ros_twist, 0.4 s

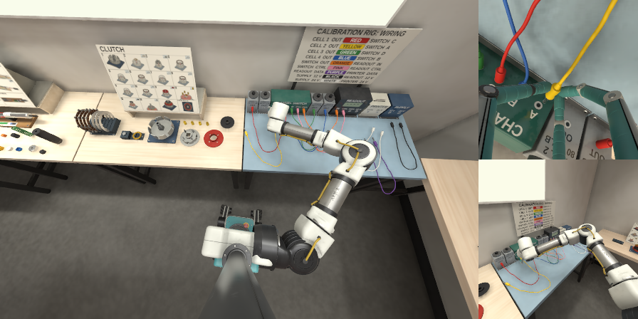R 782 -124 47, 54 -2 -84, -13 99 -11, 6, tips 0 -17 198, 3 5 198, -4 4 199. Base. Camera 120 1 916, 36 5 -93, 13 -99 0

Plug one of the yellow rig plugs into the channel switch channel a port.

twist: {linear: {x: 0.021, y: 0.003, z: 0.004}, angular: {x: 0.02, y: -0.10, z: -0.18}}
gripper: {position: 0.031}
thumb: {thumb_x: 0.000, thumb_y: 0.000, thumb_z: 0.000}
index: {index_x: 0.000, index_y: 0.000, index_z: 0.000}
middle: {middle_x: 0.000, middle_y: 0.000, middle_z: 0.000}
cmd_vel: {linear: {x: 0.000, y: 0.000}, angular: {z: 0.000}}
